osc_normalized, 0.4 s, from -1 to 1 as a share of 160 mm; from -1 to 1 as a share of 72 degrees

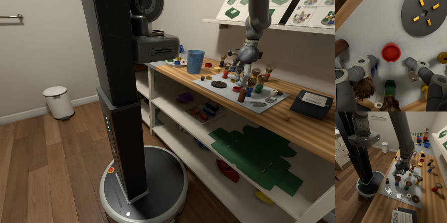R 523 -165 922, 0 0 -100, 65 76 0, 56, tips 0 -41 176, 30 125 157, 0 38 178, -30 124 157. Base. Camera -251 -608 1226, 47 69 -55, 84 -55 3

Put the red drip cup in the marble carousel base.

[-0.007, 0.003, -0.150, 0.000, 0.000, 0.000, 0.27, 0.000, 0.000, 0.000, 0.000, 0.000, 0.000, 0.000, 0.000, 0.000, 0.000, 0.000, 0.000, 0.000, 0.000, 0.000]
